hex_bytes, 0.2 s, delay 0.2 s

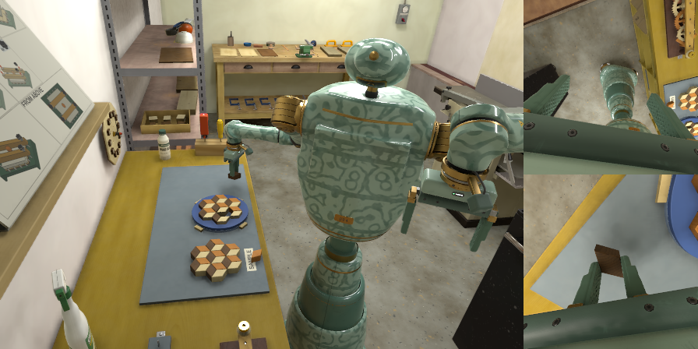R -96 844 1405, 0 100 0, -40 0 -92, 29. L 348 433 514, 0 100 0, -93 0 37, 110. Base. Camera 935, 2 52 85, 100 -4 0

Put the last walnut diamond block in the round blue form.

90D9757F77F9800AE6CE8800800800800800800000800800800
